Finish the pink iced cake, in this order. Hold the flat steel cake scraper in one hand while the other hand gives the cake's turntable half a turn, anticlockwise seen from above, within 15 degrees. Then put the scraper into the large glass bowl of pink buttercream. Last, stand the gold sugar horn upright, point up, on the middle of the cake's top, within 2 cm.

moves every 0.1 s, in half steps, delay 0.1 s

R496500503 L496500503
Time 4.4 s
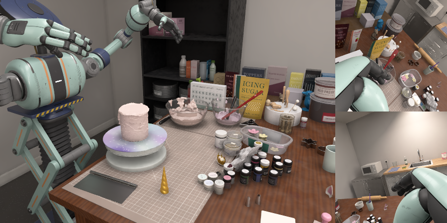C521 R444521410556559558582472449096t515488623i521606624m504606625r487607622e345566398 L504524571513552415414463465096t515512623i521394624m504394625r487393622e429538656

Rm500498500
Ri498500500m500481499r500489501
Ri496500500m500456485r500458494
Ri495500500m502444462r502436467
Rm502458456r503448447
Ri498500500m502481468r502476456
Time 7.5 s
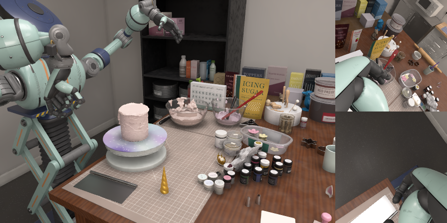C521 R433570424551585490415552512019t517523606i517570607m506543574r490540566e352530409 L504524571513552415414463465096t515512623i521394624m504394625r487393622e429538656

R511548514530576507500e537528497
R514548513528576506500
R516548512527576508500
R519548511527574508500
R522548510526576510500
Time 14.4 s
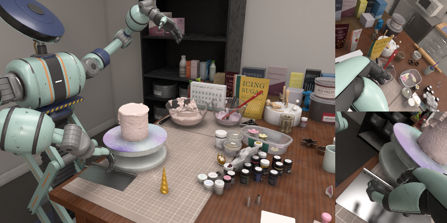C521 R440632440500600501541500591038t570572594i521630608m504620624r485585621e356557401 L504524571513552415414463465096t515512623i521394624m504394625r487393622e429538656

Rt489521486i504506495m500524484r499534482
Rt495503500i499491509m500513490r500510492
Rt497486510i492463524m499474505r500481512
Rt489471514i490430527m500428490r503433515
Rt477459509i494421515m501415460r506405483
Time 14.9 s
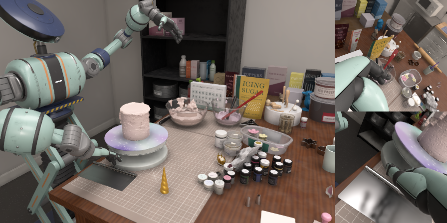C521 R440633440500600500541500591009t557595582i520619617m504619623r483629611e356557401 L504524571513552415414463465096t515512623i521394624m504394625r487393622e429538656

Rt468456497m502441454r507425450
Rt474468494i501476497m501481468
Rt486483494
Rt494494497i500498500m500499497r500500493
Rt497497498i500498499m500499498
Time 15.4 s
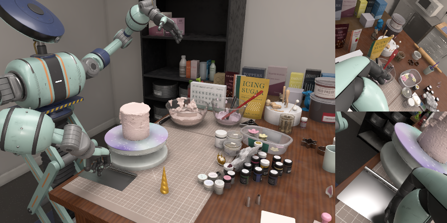C521 R440632440500600501541499591000t523546582i517553626m506544580r490540568e356557401 L504524571513552415414463465096t515512623i521394624m504394625r487393622e429538656

R497504501m500499498
R497508501i501497499m500500496e526508506
R497510501i500501500e526508506
R497508501
R497510501i499502501
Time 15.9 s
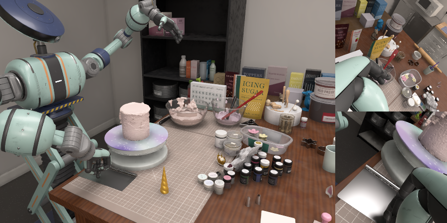C521 R440634440500600501541500591000t521544580i518546624m506543575r490540566e356557401 L504524571513552415414463465096t515512623i521394624m504394625r487393622e429538656

R497510501i500502501
R496498503i500502501 L495500502
R496498500i499503501
Ri499503501
hold
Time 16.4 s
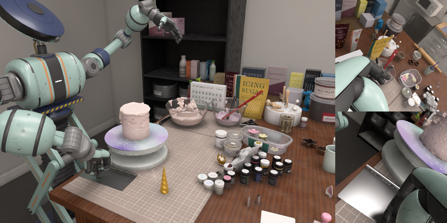C521 R440635440500600501541499591000t521544580i517547624m506543575r490540566e356558401 L504524571513552415414463465096t515512623i521394624m504394625r487393622e429538656

R497500501
hold
hold
R497500496
R494502493
R492502485
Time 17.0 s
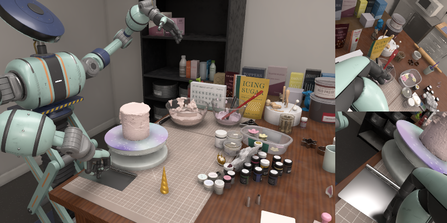C521 R440635440500600501541499591000t521544580i517548625m506543575r490540566e356558401 L504524571513552415414463465096t515512623i521394624m504394625r487393622e429538656

R488502479
R483502475
R482502472i500499500
R482502472
R482502472i500498499
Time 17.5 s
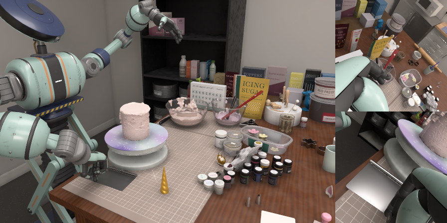C521 R438635435500600501541499591000t521544580i517550625m506543575r490540566e353559400 L504524571513552415414463465096t515512623i521394624m504394625r487393622e429538656

R484500473
R486500478i500498499
R490502484i500502501
R492502489
Ri500501501
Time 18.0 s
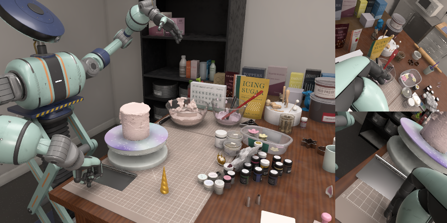C521 R435635429500600501541499591000t521544580i517548624m506543575r490540566e349560399 L504524571513552415414463465096t515512623i521394624m504394625r487393622e429538656

R496502498i500498499
Ri500497499
Ri500497499
R496496503i500497499
R496482503501502498500
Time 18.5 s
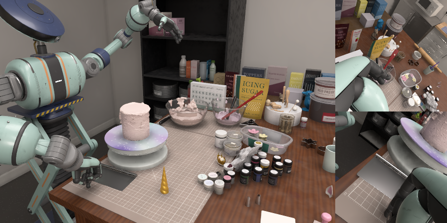C521 R435635428500600501541499591000t521544580i517548625m506543575r490540566e349560399 L504524571513552415414463465096t515512623i521394624m504394625r487393622e429538656

R496468505502504496500i500499500
R495472515506508492500i500502501
R493482525513512486500
R491494533517516482500
R490496535521520479500
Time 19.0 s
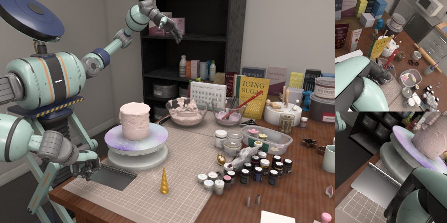C521 R434630432507599507547490588000t521544580i517548625m506543575r490540566e343560399 L504524571513552415414463465096t515512623i521394624m504394625r487393622e429538656

R491496538521520479500
R491496538521520479500
R490498540521520479500
R491496538521520479500
R491496538520520476500
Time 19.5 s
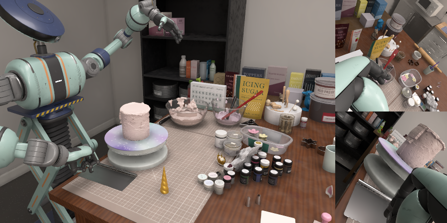C521 R433629442529593523557465574000t521544580i517548625m506543575r490540566e331567398 L504524571512552415414463465096t515512623i521394624m504394625r487393622e429538656

R491498538520520476500
R490500540521520479500
R490498540521518479500
R493498539517516482500
R496502536514516484500
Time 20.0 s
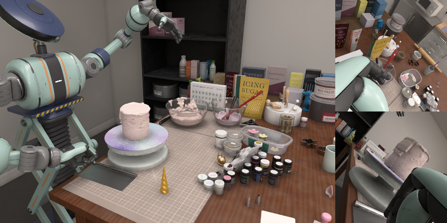C521 R433628452551580532559441555000t521544580i517548625m506543575r490540566e320577400 L504524571512552415414463465096t515512623i521394624m504394625r487393622e429538656

R504508539510510489500
R511514543507504494500
R515514544504502497500
R514512540
R508508526
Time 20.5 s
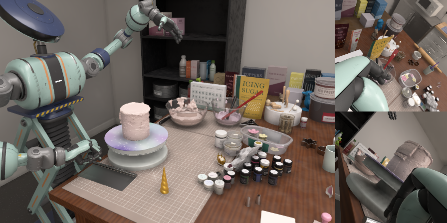C521 R436630463558574533559434546000t521544580i517548625m506543575r490540566e320589402 L504524571513552415414463465096t515512623i521394624m504394625r487393622e429538656

hold
hold
hold
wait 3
R497502501
hold
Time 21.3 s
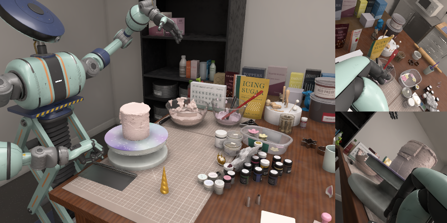C521 R437631465558574533559434547000t521544580i517548625m506543575r490540566e323591402 L504524571513552415414463465096t515512623i521394624m504394625r487393622e429538656

hold
hold
R497506501
R497514501
R496518503500498500500
R497514501
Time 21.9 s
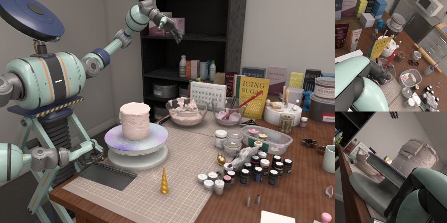C521 R437633465558574533559434546000t521544580i517548625m506543575r490540566e323592402 L504524571513552415414463465096t515512623i521394624m504394625r487393622e429538656

R494508495
R491502487
R485500475
R482500467
R481500465
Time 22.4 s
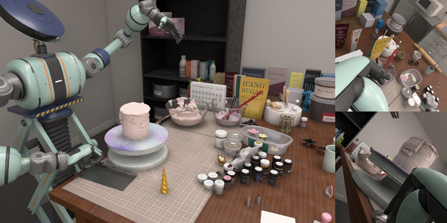C521 R435635462557575534558434547000t521544580i517549625m506543575r490540566e321592402 L504524571513552415414463465096t515512623i521394624m504394625r487393622e429538656

R484500464500496500500i500499499
R486500463500494500500i500498499
R487498461500492500500
R486500463500492500500i500498500 L496500503
R488498464500492500500
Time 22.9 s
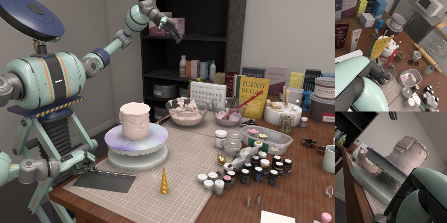C521 R432635452556575536556434549000t521544580i517548624m506543575r490540566e317588402 L504524571513552415414463465096t515512623i521394624m504394625r487393622e429538656

R489500466500492500500
R492496470500492500500i500497499
R494480484i500498499
R499462497500498500500i500499500
R503456504496494503500
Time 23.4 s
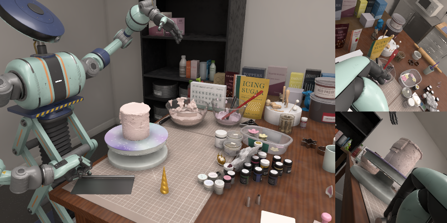C521 R430633444554575540553434553000t521544580i517546624m506543575r490540566e316585402 L504524571513552415414463465096t515512623i521394624m504394625r487393622e429538656

R508458502490488507500i500502501
R510462498486480511500
R514466493482476516500e567474485
R516472490479474517500
R517474488478474514500
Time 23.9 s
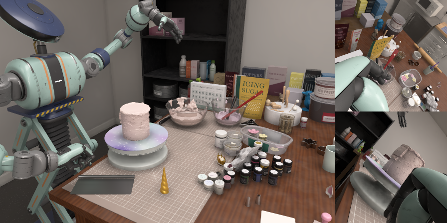C521 R432624443542582538550443566000t521544580i518548625m506543575r490540566e321578400 L504524571513552415414463465096t515512623i521394624m504394625r487393622e429538656

R518480484478474514500
R520486481478474514500
R520488481479474512500
R520490481477474511500
R520490481477472511500
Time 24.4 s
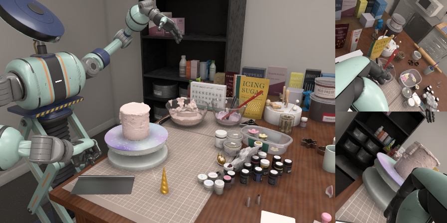C521 R437620438523593529537464586000t521544580i518548625m506543575r490540566e337573398 L504524571513552415414463465096t515512623i521394624m504394625r487393622e429538656

R519490482477472511500
R519490482477474511500
R519490482477474511500
R517490482479476512500
R517490483480476510500
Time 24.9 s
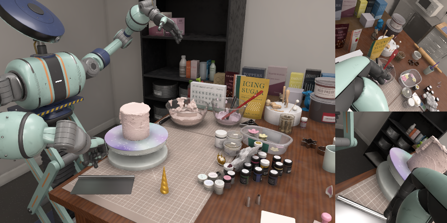C521 R442618432508599512517487598000t521544580i518548625m506543575r490540566e355567400 L504524571513552415414463465096t515512623i521394624m504394625r487393622e429538656

R512492488483480508500
R508494493489486506500
R502496496494494504500
R498498499
hold
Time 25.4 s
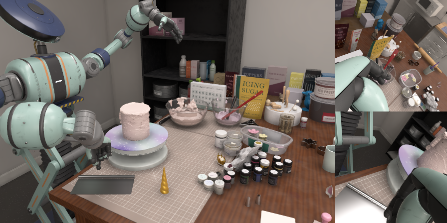C521 R446617428500600500502500600000t521544580i518548625m506543575r490540566e366564404 L504524571513552415414463465096t515512623i521394624m504394625r487393622e429538656

hold
Ri499501500
Rt500501508i499509503
Rt498493527i497528504
Rt496470542i497545502
Rt495447534i499544499
Rt496451517i500536495
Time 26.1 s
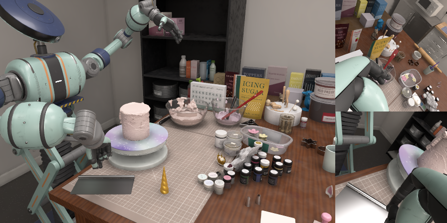C521 R446617428500600500503500600004t519537607i515569629m506543575r490540566e366564404 L504524571513552415414463465096t515512623i521394624m504394625r487393622e429538656

Rt498471501
Rt499489498
Rt500497499i500506498
hold
Rt500504501i500499500
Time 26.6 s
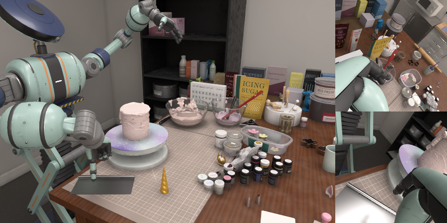C521 R446617428500600500503500600069t515489623i515602625m506543575r490540566e366564404 L504524571513552415414463465096t515512623i521394624m504394625r487393622e429538656

R497502507t500508501i500495501
R498508514t500511501i500492500
R500514518500498500500t500511500i500493499
R500514518t500509498i500494499
R499512517t500509492i500494494
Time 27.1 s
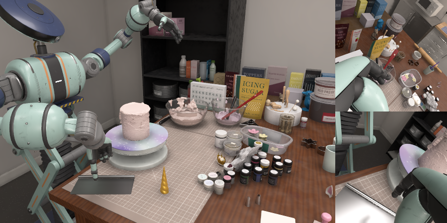C521 R446619430500600500502500600054t515499624i515593626m506543575r490540566e366564404 L504524571513552415414463465096t515512623i521394624m504394625r487393622e429538656

R499512517t500511485i500492489
R498512519500498500500t500510485i500491485
R498514519t501509489i501491487
R500514518t501509495i501491492
R500512518i501494498
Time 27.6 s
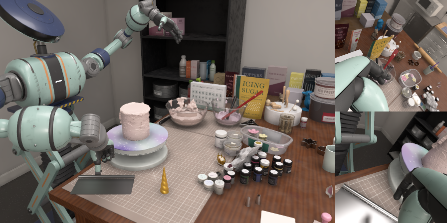C521 R446622434500600500501500600031t516515608i516579611m506543575r490540566e367566404 L504524571513552415414463465096t515512623i521394624m504394625r487393622e429538656

R499512517498498499500t500505499i501494498m500500498r500500499
R499514517t500499500i500499500m500501500r501500500
R499518517t500501500i500497500r500500501
R498520514r500500501
R496522514t500501500i500499500
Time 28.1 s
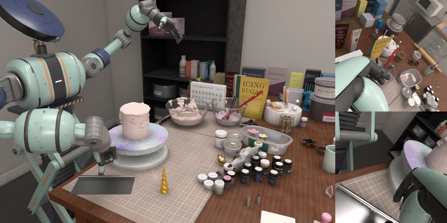C521 R447627438500600499500501600022t516521606i517572607m506544574r490540566e369568405 L504524571513552415414463465096t515512623i521394624m504394625r487393622e429538656

R496522514t500506498i501493497m500500498r500500498
R497520512t500501500i500499500m500499500r500500499
R498520508i500501500
R498520504m500500501r500500501
R497520501
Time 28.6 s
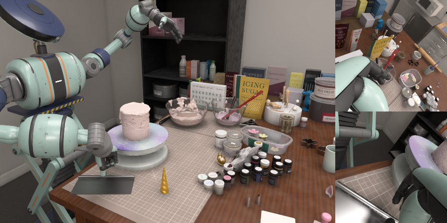C521 R447633441500600500500500600017t516525606i517569607m506543574r490540565e370570405 L504524571513552415414463465096t515512623i521394624m504394625r487393622e429538656

R497514501
hold
hold
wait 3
R496496503
hold
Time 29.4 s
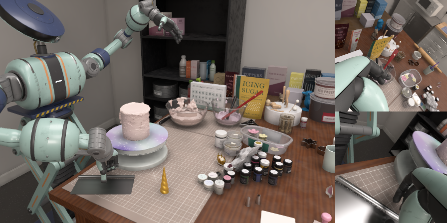C521 R447636441500600500500500600019t516524606i517570607m506544574r490540566e370572405 L504524571513552415414463465096t515512623i521394624m504394625r487393622e429538656

hold
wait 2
R496502503
R496506505
R496510505
R496510503
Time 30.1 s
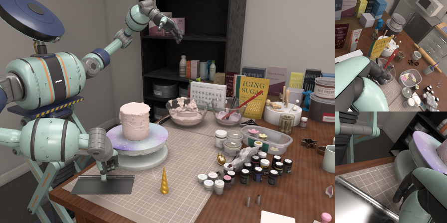C521 R447636441500600500500500600019t516524606i517570607m506544574r490540566e370572405 L504524571513552415414463465096t515512623i521394624m504394625r487393622e429538656

R497510501
R497510501
R496510503
R496510503
R496498503t501500500
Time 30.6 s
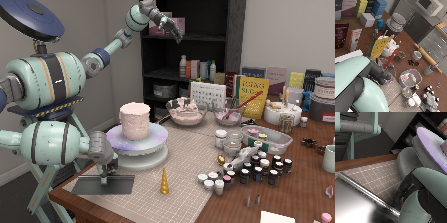C521 R447639442500600500500500600019t516524606i517570607m506544574r490540566e370573405 L504524571513552415414463465096t515512623i521394624m504394625r487393622e429538656

Ri500500501
hold
L496500503
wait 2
Rt500501500i500498500
Rt500505500i500495500
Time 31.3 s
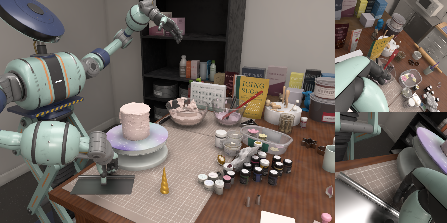C521 R447639442500600500500500600019t517524606i517570608m506544574r490540566e370573405 L504524571513552415414463465096t515512623i521394624m504394625r487393622e429538656

R496498500
Ri500495500
Ri500495500
Rt500501500i501495500
Rt500502500i500495500
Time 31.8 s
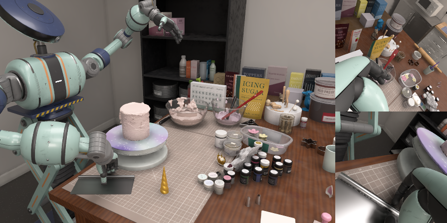C521 R447639442500600500500500600010t517529606i518564608m506543574r490540566e370573405 L504524571513552415414463465096t515512623i521394624m504394625r487393622e429538656

Rt500503500i500495500
Rt500504500i500495500
Rt500504500i500500499
Ri500501499
Rt500503500
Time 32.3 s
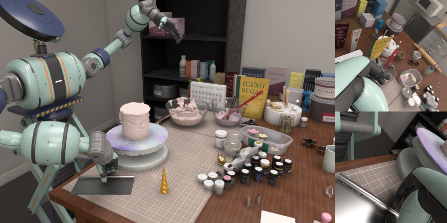C521 R447639442500600500500500600003t517534606i518560608m506544574r490540566e370573405 L504524571513552415414463465096t515512623i521394624m504394625r487393622e429538656

Rt500503500
Rt500503500
Rt500503500
Rt501501499i501497499m500500499r500500499
Rt501506495i501492496m500500497r500500497
Rt502512492i503487493
Rt502514491i503486492m500500497r500500497
R497500501t502514492i502486492m500500497r500500497
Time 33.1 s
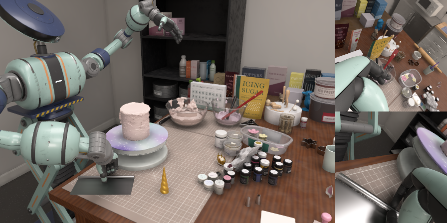C521 R447639441500600500500500600000t518537605i519558607m506544572r490540564e370573405 L504524571513552415414463465096t515512623i521394624m504394625r487393622e429538656

Rt501514492m500500497
R496500503m500500497r500500497
Rt502514492m500500497r500501497
R496502503i503486491m500500497
Rm500500497r500501497
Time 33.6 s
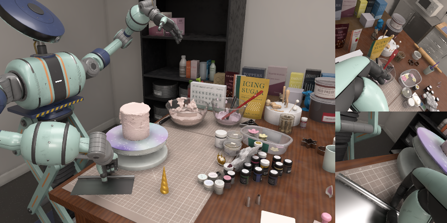C521 R447639442500600500500500600000t518538605i519558607m506544567r490541559e370574405 L504524571513552415414463465096t515512623i521394624m504394625r487393622e429538656

R497500501
Rm500501498r500501498
hold
hold
R497490501
R497482501
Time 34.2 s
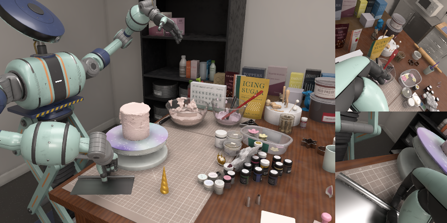C521 R447639442500600500500500600000t518538605i518558607m506545564r490542556e370574405 L504524571513552415414463465096t515512623i521394624m504394625r487393622e429538656

R496470498
R493460497
R487444490497494496500
R480434482494488493500
R473438477489482486500
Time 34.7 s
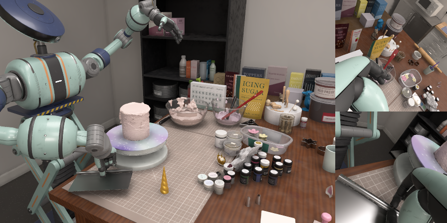C521 R446631440501600499498501600000t518538605i518558607m506545564r490542556e368570404 L504524571513552415414463465096t515512623i521394624m504394625r487393622e429538656

R468450474486478482500
R466458473486476482500
R466462473486474482500
R466462473484474482500
R468462474484476482500
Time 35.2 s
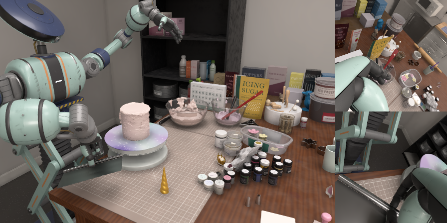C521 R439619433517598490480514597000t518538605i518558607m506545564r490542556e358564401 L504524571513552415414463465096t515512623i521394624m504394625r487393622e429538656

R470464475486476482500
R469468477487476485500
R475474482488482488500
R482480487492488489500
hold
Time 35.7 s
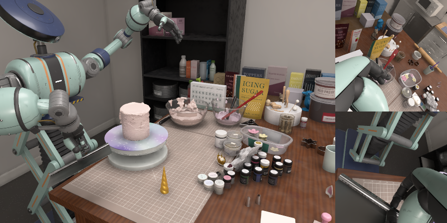C521 R433610426534592484463529588000t518538605i518558607m506545564r490542556e347561399 L504524571513552415414463465096t515512623i521394624m504394625r487393622e429538656

R496496500
hold
hold
hold
hold
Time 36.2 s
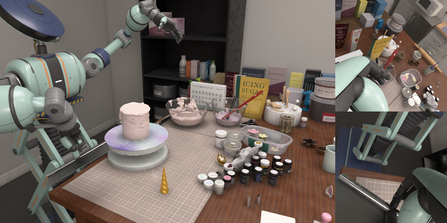C521 R432609425537591483462531587000t518538605i518558607m506545564r490542556e346560399 L504524571513552415414463465096t515512623i521394624m504394625r487393622e429538656

Lt517491502i501493497m500497500
Lt548461497i502480490m500484497r499493498
Lt560431479i504471482m500471491r498479491
Lt539411459i505469476m500462481r496474486
Lt500420455m500470481r496473481
Lt481449470m500484488r497483486
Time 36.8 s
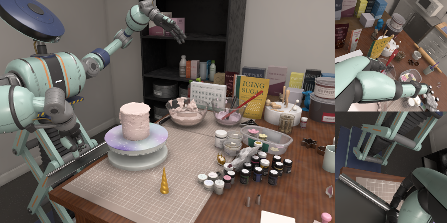C521 R432609425537591483462531587000t518538605i518558607m506545564r490542556e346560399 L504524571513552415414463465068t579449606i525367608m504365617r485374614e429538656

Lt483478488i500497496m501495495r499494495
Lt493497500i497507507m500507506r500502502
Lt494512509i491536523m499541520r501521514
Lt487526512i492569525m500589506r504571513
Rt500513492i503485490m500500499r500501500 Lt476538507i495579514m502595469r506594479
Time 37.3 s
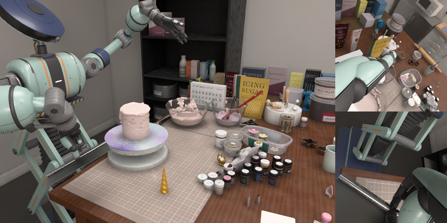C521 R432609425537591483462531587000t518538605i518558607m506545564r490542556e346560399 L504524571513552415414463465022t559403580i523371611m504361614r483365607e429538656

Lt467544495i498553502m503563451r506575453
Lm502521462r503531452
Lt485519496
Lt494506498i500503499m500501496r500500492
Lt498503499i501504499
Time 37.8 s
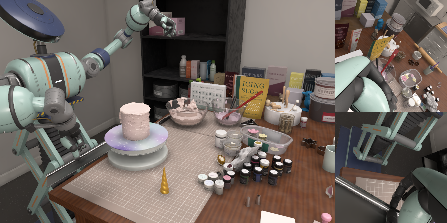C521 R432609425537591483462531587000t518538605i520557607m506545563r490543556e346560399 L504524571513552415414463465000t523453582i516447626m506456576r490460569e429538656

L496502505i501504499
L500506509501502498500t499501499i501504499
L505512513499504497500
L511518518499506497500i500501500e509500495
L516528523500508496500e507506499
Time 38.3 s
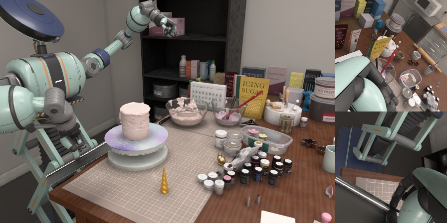C521 R432609425537591483462531587000t518538605i520557607m506545563r490543556e346560399 L505525572512552415413464466000t521456581i518452625m506457575r490460567e430541656

L519534526501510494500e511516501
L520544527501512494500e518530500
L523554526501514494500e521538499
L526566521502518492500e513532500
L526572510503522488500e499506502
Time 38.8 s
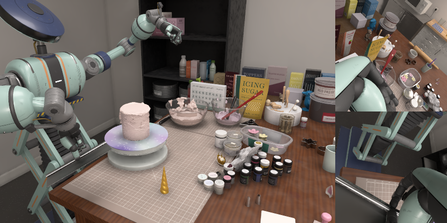C521 R432609425537591483462531587000t518538605i520557607m506545563r490543556e346561399 L512535577506552415409468475000t521456581i517452624m506457575r490460567e433553658

L522578499504524486500e503504499
Rt501513493 L521586488506526483500e527538490
L520592472507530481500
L522596453507532479500e572598463
L520596434507536477500e585616449
